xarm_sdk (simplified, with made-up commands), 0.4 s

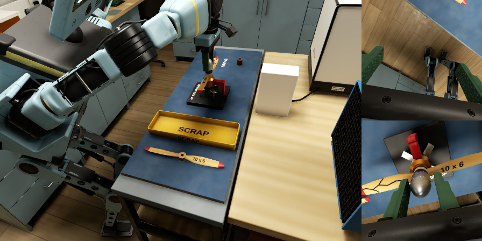R 579 1 154, 1 0 -100, -43 -90 0, 37. L 482 298 273, 0 0 -100, 0 -100 0, 110. Base. Camera 502 -753 577, -4 74 -67, 100 -2 -9
right.set_servo_cartesian([578.6, 0.7, 154.1, -179.8, -0.4, -25.4])
right.set_gripper_position(286)
left.set_servo_cartesian([481.7, 298.2, 272.9, -180.0, 0.0, 0.0])
left.set_gripper_position(850)
base.move(0.0, 0.0, 0.0)

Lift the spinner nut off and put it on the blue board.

right.set_servo_cartesian([578.1, 1.5, 154.2, -179.8, -0.4, -75.7])
right.set_gripper_position(1)
left.set_servo_cartesian([481.6, 298.3, 272.8, -180.0, 0.0, 0.0])
